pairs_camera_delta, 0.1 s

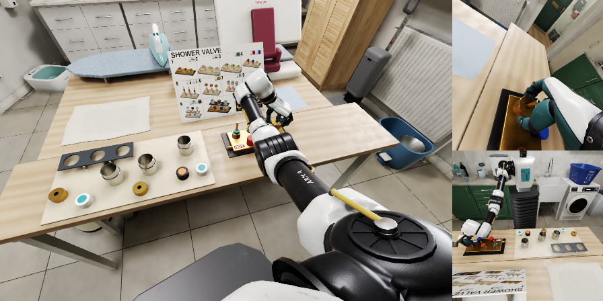R 215 -120 830, -2 63 78, 100 5 -2, 43, tips 15 18 124, 24 76 126, 6 76 125, -10 42 56, -22 41 51. Base. Camera 630, 2 -63 -78

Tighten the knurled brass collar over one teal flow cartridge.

position x=+0 y=+1 z=+0 rotation rx=+0.3 ry=-11.6 rz=-14.3 grip=+11 thumb thumb_x=+0 thumb_y=-5 thumb_z=+0 index index_x=-1 index_y=+6 index_z=+0 middle middle_x=+0 middle_y=+5 middle_z=+0 ring ring_x=+0 ring_y=-1 ring_z=+3 little little_x=+0 little_y=+0 little_z=+2 | base forward=+0 left=+0 turn_left=+0.0
